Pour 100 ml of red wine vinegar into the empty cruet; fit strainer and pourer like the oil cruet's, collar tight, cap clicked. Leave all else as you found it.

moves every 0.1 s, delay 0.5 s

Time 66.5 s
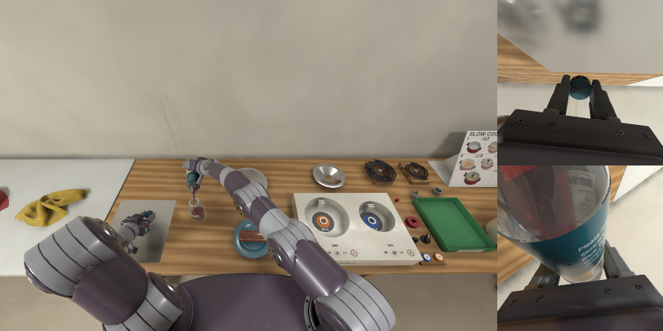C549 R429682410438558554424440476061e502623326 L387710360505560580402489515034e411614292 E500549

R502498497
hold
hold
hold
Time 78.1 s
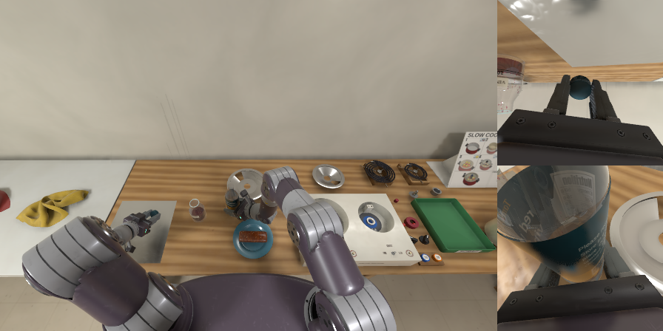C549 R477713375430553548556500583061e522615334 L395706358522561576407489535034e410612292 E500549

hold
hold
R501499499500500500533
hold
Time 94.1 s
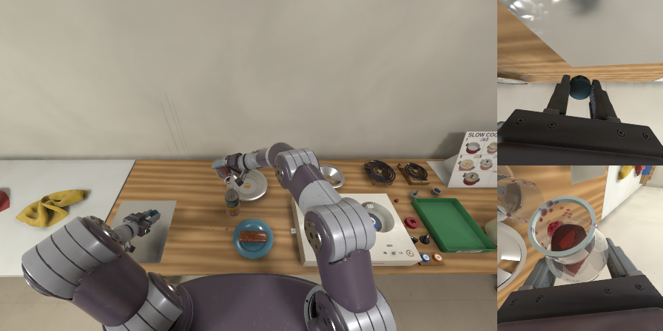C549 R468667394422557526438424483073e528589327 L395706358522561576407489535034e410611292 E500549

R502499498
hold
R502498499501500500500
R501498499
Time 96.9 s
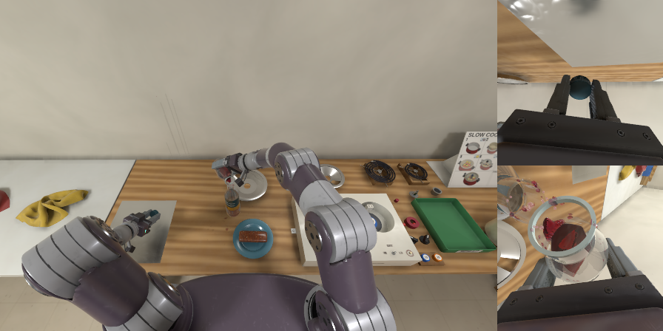C549 R468666393423558527437425481073e528589327 L395706358522561576407489535034e410611292 E500549

hold
hold
hold
hold
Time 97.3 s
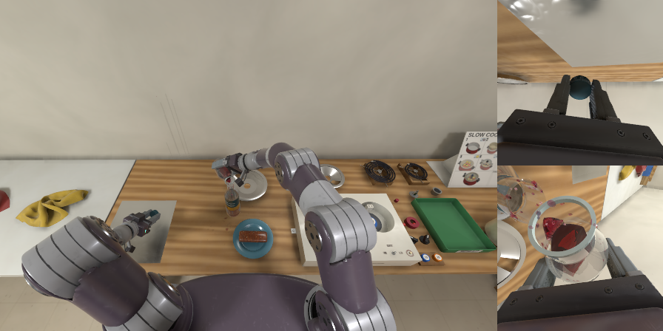C549 R468666393423558527437425481073e528589327 L395706358522561576407489535034e410611292 E500549

hold
hold
hold
hold
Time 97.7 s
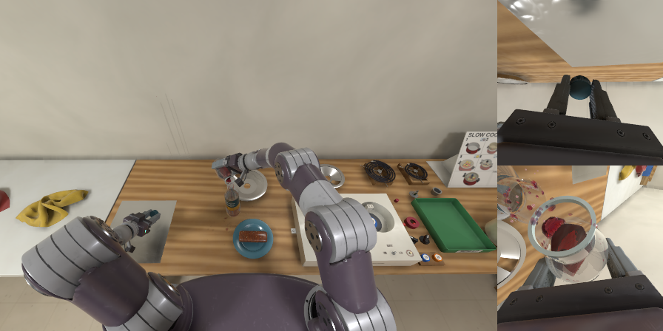C549 R468666393423558527437425481073e528589327 L395706358522561576407489535034e410611292 E500549

R501499499499501500500
R502499499497502501500
R503500499496503502500
R504501500495504502500
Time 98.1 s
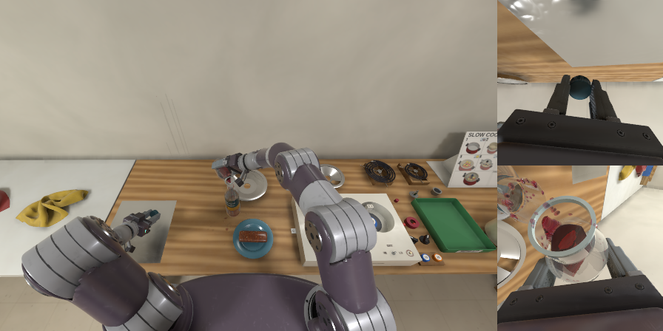C549 R468666393423558527437425481073e528589327 L395706358522561576407489535034e410611292 E500549

R504500500493506503500
R504499501491507503500
R505498501491506503500
R505499500492506503500
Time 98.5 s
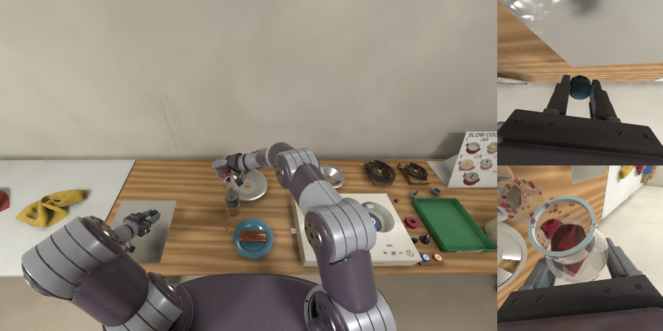C549 R468667394423558527438423485073e528589327 L395706358522561576407489535034e410611292 E500549

R505499499492507503500
R505499499492506503500
R504498499493505503500
R504499499494504502500
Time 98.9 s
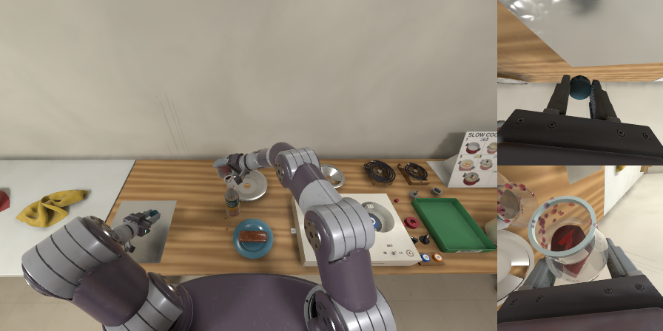C549 R469667395423558527440420500073e529589328 L395706358522561576407489535034e410611292 E500549

R503499499497503501500
hold
hold
hold
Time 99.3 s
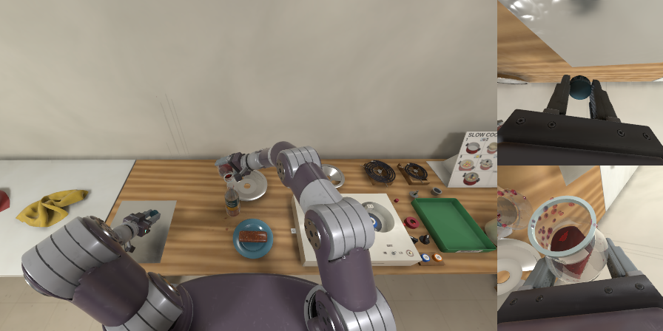C549 R471668395423558527444418515073e529589328 L395706358522561576407489535034e410611292 E500549

R501498498
hold
hold
hold
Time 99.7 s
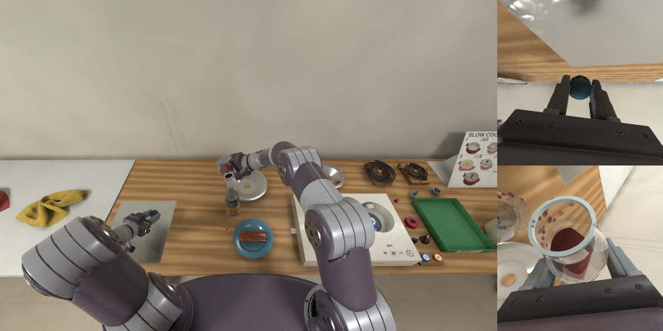C549 R471668395423558527445418519073e530589328 L395706358522561576407489535034e410611292 E500549

hold
hold
hold
hold
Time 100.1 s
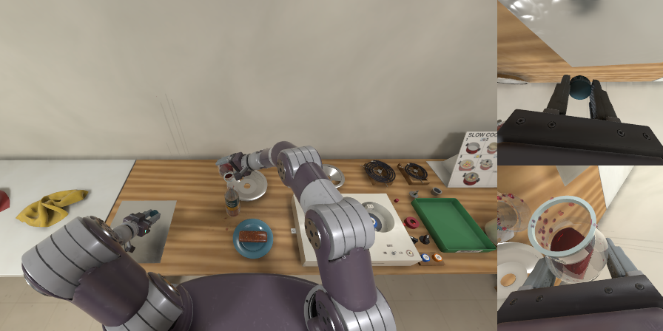C549 R471668395423558527445418518073e529589328 L395706358522561576407489535034e410611292 E500549

hold
hold
hold
hold
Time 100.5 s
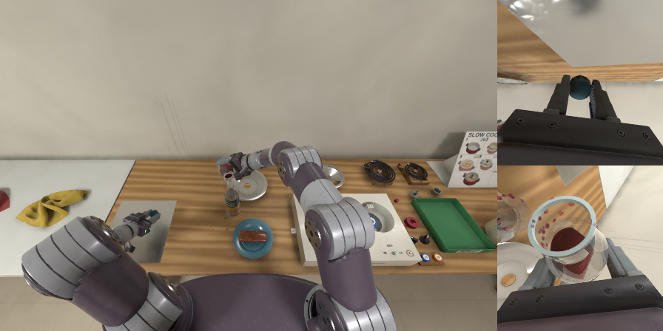C549 R471668395423558527445418518073e529589328 L395706358522561576407489535034e410611292 E500549

R501497499498501501500
R502497500497502502500
R503496501495504503500
R503494502492506503500
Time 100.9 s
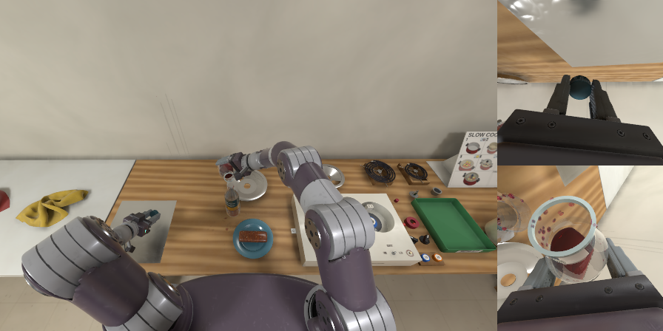C549 R471668395423558527445418518073e529589328 L395706358522561576407489535034e410611292 E500549

R503493502490507504500
R503494503490508504500
R504494505489509504500
R504494506488509505500
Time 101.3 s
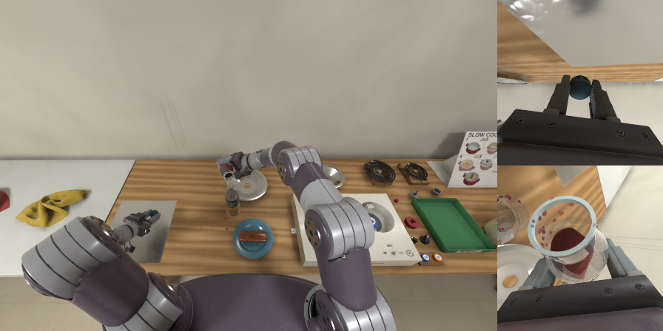C549 R471667395423557527448418524073e530589329 L395706358522561576407489535034e410611292 E500549

R504494507488509505500
R504494507488510505500
R504494507487510505500
R503493507487510505500
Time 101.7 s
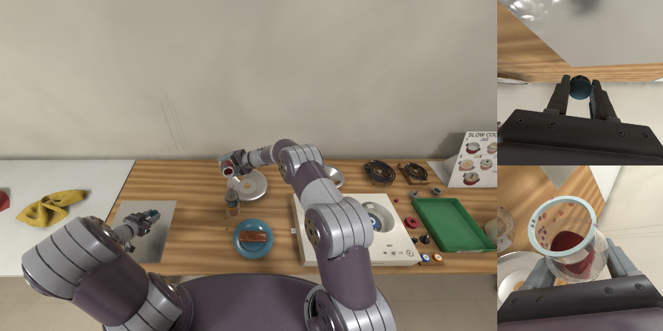C549 R472665397423557527456421542073e530588330 L395706358522561576407489535034e410611292 E500549

R503494506487510504500
R502494506488510504500
R497495502488510505500
R489497497489511505500
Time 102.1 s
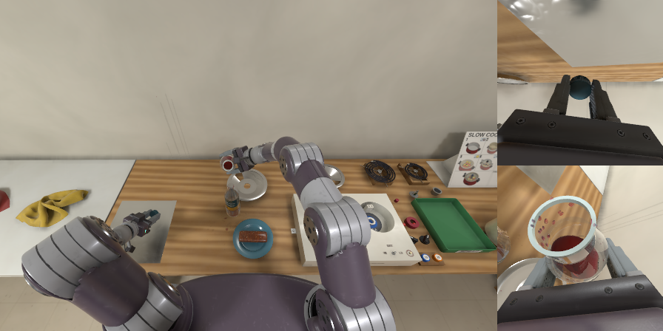C549 R473663401422557527469428562073e531588331 L395706358522561576407489535034e410611292 E500549

R479498490489512504500
R472499484490513503500
R468499480490513502500
R467499479491513503500
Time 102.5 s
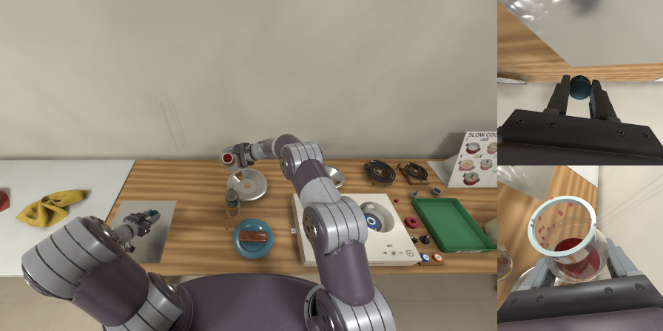C549 R473662403422557527483440578073e531588332 L395706358522561576407489535034e410611292 E500549

R468500480491513503500
R468501480490513503500
R467500480490513503500
R467500480491513503500
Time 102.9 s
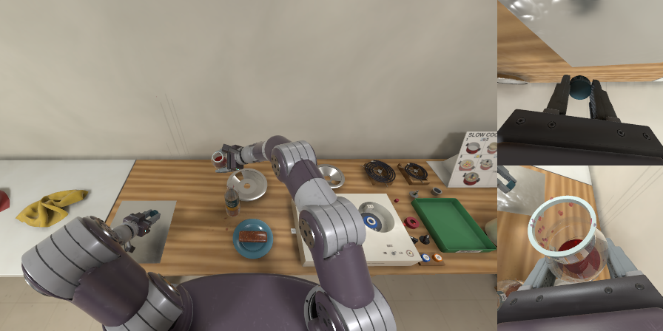C549 R462662398425558532502453588073e523585328 L395706358522561576407489535034e410611292 E500549

R467500479491513503500
R468500479491513503500
R472505480491512503500
R479512481492511503500
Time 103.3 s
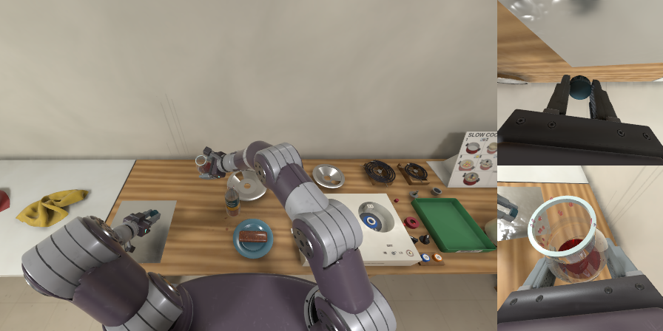C549 R447663390430560538521467592073e513583322 L395706358522561576407489535034e410611292 E500549

R490524482493509503500
R500533482494507503500e492521496
R508541482495506502500
R510544483495505502500
